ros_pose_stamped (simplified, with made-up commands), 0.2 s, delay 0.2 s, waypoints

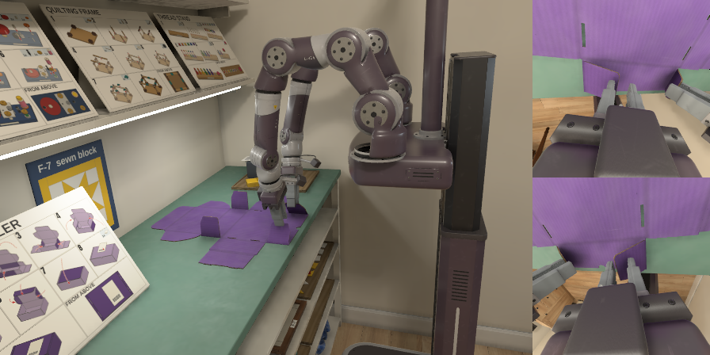R 358 -22 55, -6 29 -95, 0 -96 -29, 24. L 357 108 56, -4 -30 -95, 2 -96 30, 24. Base. Camera -45 1172 561, 36 -88 -31, -93 -36 -8
right_pose: {position: {x: 0.3576, y: -0.0220, z: 0.0554}, orientation: {x: -0.989, y: -0.005, z: 0.029, w: 0.147}}
right_gripper: {position: 0.0241}
left_pose: {position: {x: 0.3568, y: 0.1076, z: 0.0565}, orientation: {x: 0.988, y: 0.005, z: -0.023, w: 0.149}}
left_gripper: {position: 0.0242}
base: {forward: 0.0000, left: 0.0000, turn_left: 0.000}

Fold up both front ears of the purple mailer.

right_pose: {position: {x: 0.3579, y: -0.0091, z: 0.0350}, orientation: {x: -0.988, y: -0.005, z: 0.028, w: 0.153}}
left_pose: {position: {x: 0.3573, y: 0.0943, z: 0.0350}, orientation: {x: 0.987, y: 0.005, z: -0.023, w: 0.156}}
left_gripper: {position: 0.0241}
base: {forward: 0.0001, left: 0.0004, turn_left: 0.000}
